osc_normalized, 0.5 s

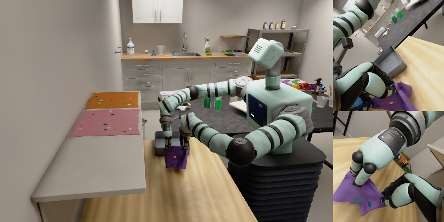R 553 3 911, 1 0 -100, 12 99 0, 0, tips 13 30 105, 19 42 106, 4 43 106. L 469 1 910, -1 1 -100, -12 99 1, 0, tips 12 -28 105, 17 -40 105, 3 -41 105. Base. Camera 673 964 1504, -11 -92 -38, -99 11 0

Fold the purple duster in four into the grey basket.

[0.006, -0.401, -0.052, -0.002, 0.003, -0.031, 1.00, 0.000, 0.000, 0.000, 0.000, 0.000, 0.000, 0.000, 0.000, 0.000, 0.006, -0.393, -0.056, -0.001, 0.004, -0.030, 1.00, 0.000, 0.000, 0.000, 0.000, 0.000, 0.000, 0.000, 0.000, 0.000, 0.000, 0.000, 0.000]
